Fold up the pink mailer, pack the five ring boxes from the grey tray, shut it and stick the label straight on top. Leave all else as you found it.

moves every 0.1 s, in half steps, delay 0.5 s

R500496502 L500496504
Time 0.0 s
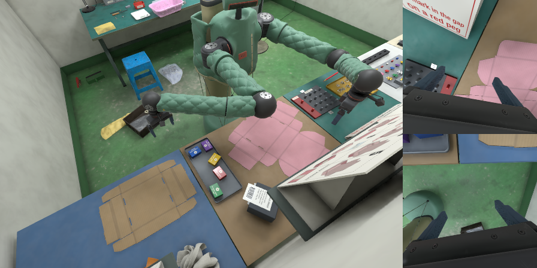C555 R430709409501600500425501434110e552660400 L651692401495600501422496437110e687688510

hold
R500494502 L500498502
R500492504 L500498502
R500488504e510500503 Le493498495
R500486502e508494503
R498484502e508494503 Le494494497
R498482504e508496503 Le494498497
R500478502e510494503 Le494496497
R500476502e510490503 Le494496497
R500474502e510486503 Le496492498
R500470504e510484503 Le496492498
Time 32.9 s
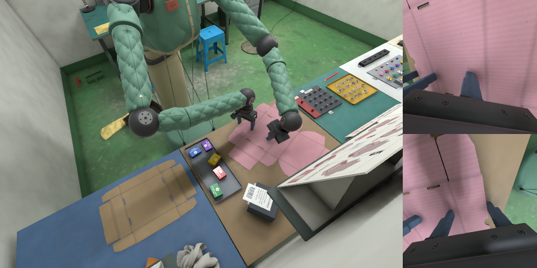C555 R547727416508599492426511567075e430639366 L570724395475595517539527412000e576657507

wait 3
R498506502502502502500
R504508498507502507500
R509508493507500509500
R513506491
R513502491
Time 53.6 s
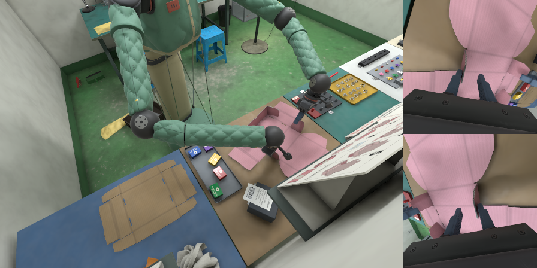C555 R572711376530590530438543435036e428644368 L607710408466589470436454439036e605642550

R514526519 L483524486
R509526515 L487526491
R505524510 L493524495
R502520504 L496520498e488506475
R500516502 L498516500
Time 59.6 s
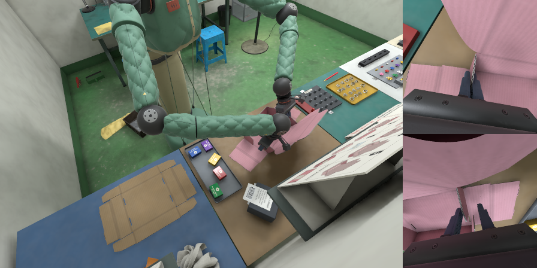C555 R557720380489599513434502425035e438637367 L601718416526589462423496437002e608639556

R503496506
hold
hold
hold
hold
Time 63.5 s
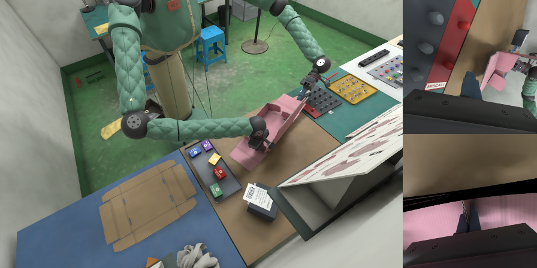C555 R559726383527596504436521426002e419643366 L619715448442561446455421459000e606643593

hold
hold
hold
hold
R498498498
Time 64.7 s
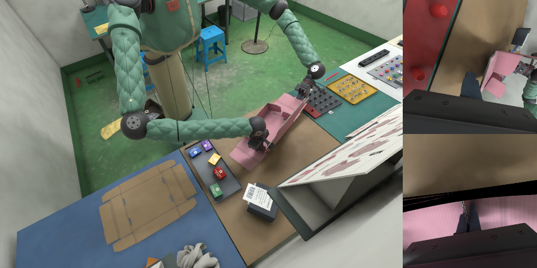C555 R559726383527596505436521426002e419643366 L613716442442561446454421459000e605645589

R500496502480500520500
R502496502480500518500 L496496496
R500504502481500516500e553492507 L489494491
R498504500485500509500 L483482486500500496520
L480466484497500490500
L480456480497500484540
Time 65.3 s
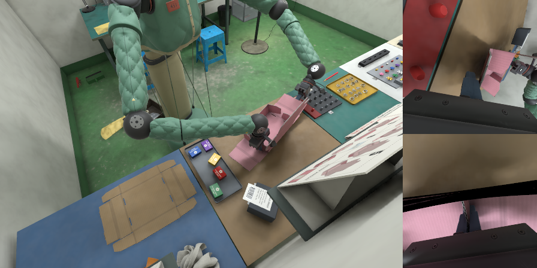C555 R559727383520598497435511425002e423642367 L613716442443562446454421459000e605645589

R494504499 L482454478498498476540
L482456474501498472539e520466480
L477456470503496472500e521462470
L469462463505496469500
L460470455505494467500
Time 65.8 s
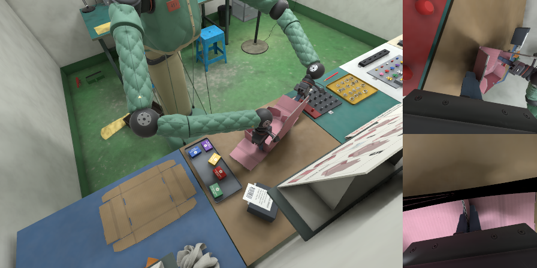C555 R559727383513598487434499425002e429641367 L611713440444563446452422459001e606644589

R494504499493498509500 L456484456507494467500
L461498463507494467500
L465508471507492465500
L474518480507490467500
L479522486505490467500
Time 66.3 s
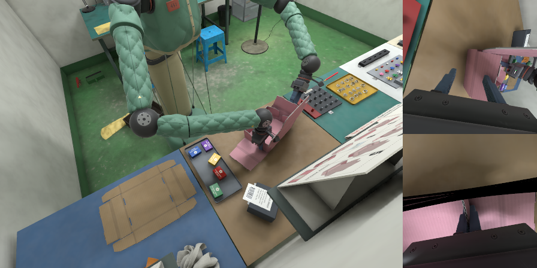C555 R559727383513598487434499425002e429641367 L604702431465576446434438456062e612633584

L483524491503490470500
L483524493503490472493e491522463
L484524495501492472500
L484526497501492472489
L488528501502488474500
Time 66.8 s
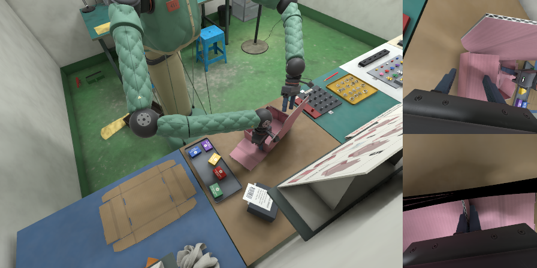C555 R559727383513598487434499425002e429641367 L597702423490585449424460449062e612633575

L492528505504488474495
L492532505504488476500
L495538507506490481495
L495546507509490485500
L499554508511492491494
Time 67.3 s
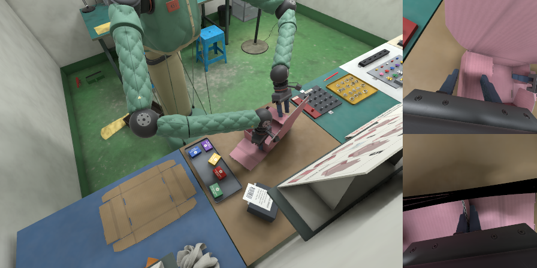C555 R559727383513598487434499424002e429641367 L593707421519584450421483441050e609640568

L499562508
L503568510512500501490e490514481
L503572510512500501500
R502500500500500500500 L502500500500500500500
L502500500500500502515
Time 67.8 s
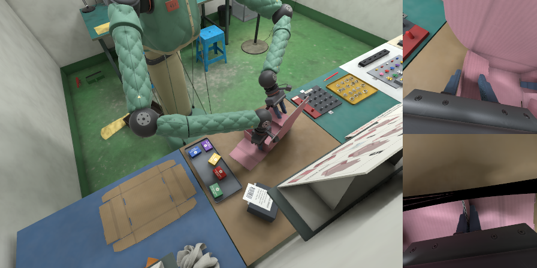C555 R559727383513598488434499425002e430641367 L591708421538578451426495433041e606644564

hold
hold
L497500508506500499485
hold
hold
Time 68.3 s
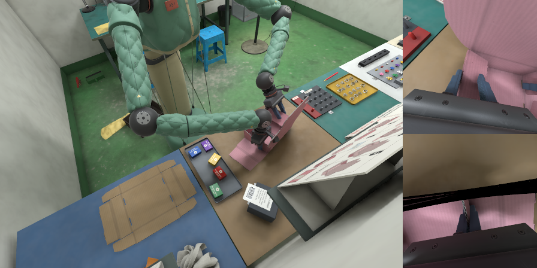C555 R559727383514598488434500425002e429641367 L591709421541576450427496432036e605645564

L500502504502500500500
L500504502
hold
hold
R500500502498498502518
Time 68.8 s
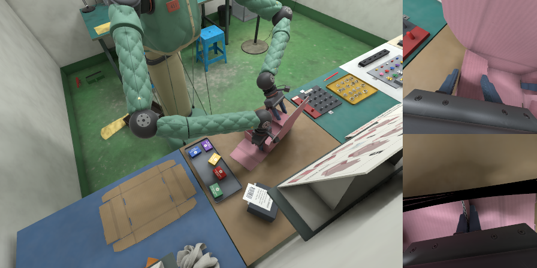C555 R559727383514598488434500425002e429641367 L591709420541577451427496432039e606645564

hold
hold
hold
hold
R498496502
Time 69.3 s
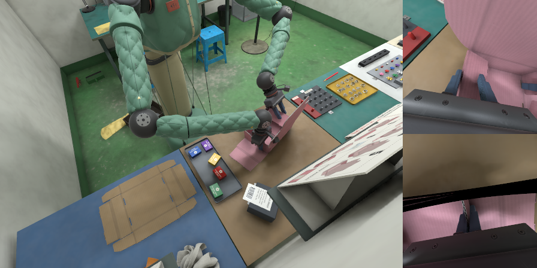C555 R559727383514598488434500425002e429641367 L591708420541577451427496432038e606645564

R496486504
R495460507
R491430509500500500540
R487408513502494502500e498462482
R483410516505486506500
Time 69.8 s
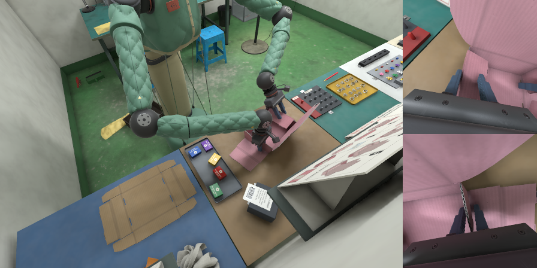C555 R560728383513598488435499424020e429641367 L591708420541577451427496432038e606645564

R487432511505476510500
R489466511507472513500
R493482507507476511500
R492492505505478508500
R492492505503468508500
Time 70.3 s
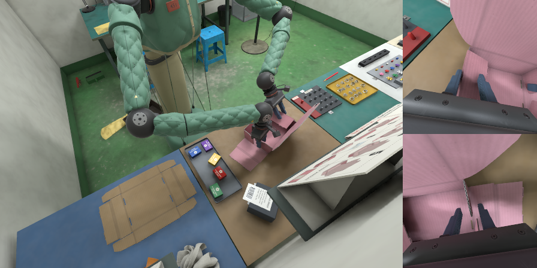C555 R557713385513599489437499422058e426633363 L591708420541577451427496432038e606645564

R490492505503454508518
R493492507503442508500
R492494505503436508500e520482496
R492494505503434506500e520480496
R492496503502434504500e514484497
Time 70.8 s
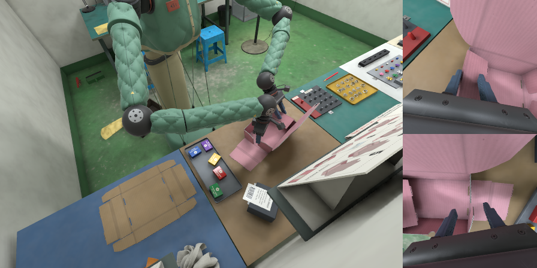C555 R554706387506600495453499411060e428630362 L591708420541577451427496432038e606645564

R492498505502434502500
R494498503500434502500
R494498503500434502500
R496500504500438500500
R496498504500448500500
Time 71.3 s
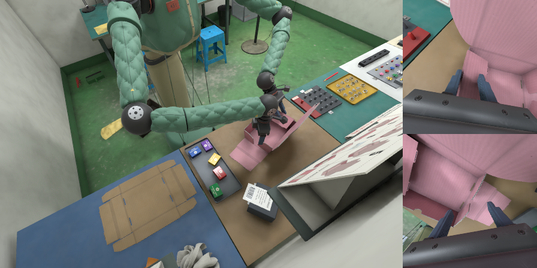C555 R550705387501600499503499400078e429625360 L591708420541577451427496432038e606645564

R496498502500462500500e514492501
R498498500500478500500
R498498500
hold
hold
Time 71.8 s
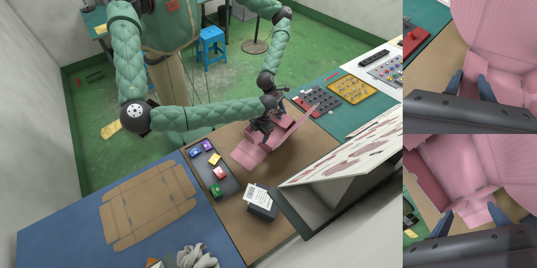C555 R547705386499600500558501418078e430622359 L591708420541577451427496432038e606645564

hold
hold
R500496504
hold
R502496504
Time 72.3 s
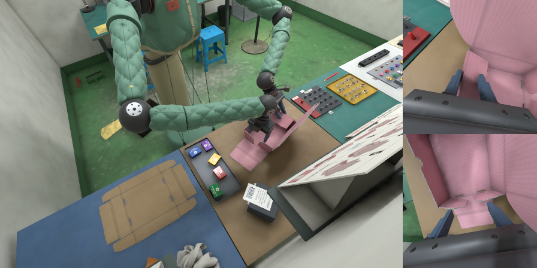C555 R546705385499600500572501430078e430620359 L591708420541577451427496432038e605645564

R500498502
hold
R498498502
R500508502
R502524502500502500495
R502528502
R502520502500502498490
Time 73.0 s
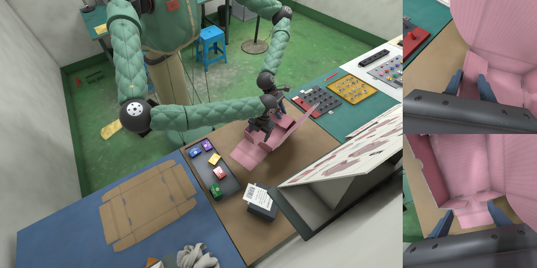C555 R546705386499600500572501430078e430620359 L591708420541577451427496432038e605645564

R500512502
R498508502500500500492
R498506504
R498506502500500500494
R498508502
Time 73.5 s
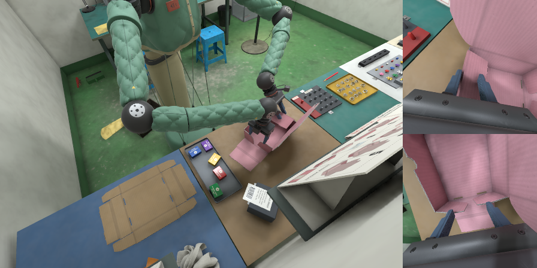C555 R547710385499600501571501430064e431623360 L591708420541577451427496432038e605645564

R498508502
R498510502
hold
hold
R498512502
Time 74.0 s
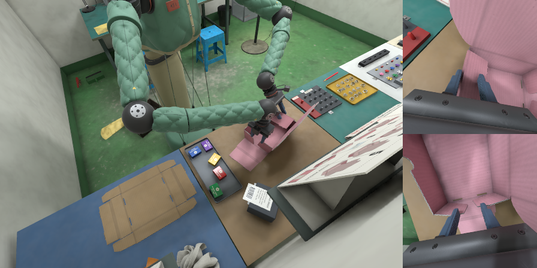C555 R547712386500600500571500429048e431624360 L591708420541577451427496432038e605645563

R498516502
R498520502
R496522502502500502495
R496524502
R498524502502500502489
R498524502
R498518502500500500496
R498520502
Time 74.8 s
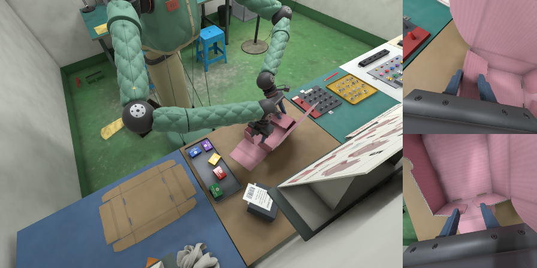C555 R547712386501600500571500429047e431624360 L591709420541577451427496432038e605645563

R498516502500500502496
hold
hold
hold
L507510505506506503508
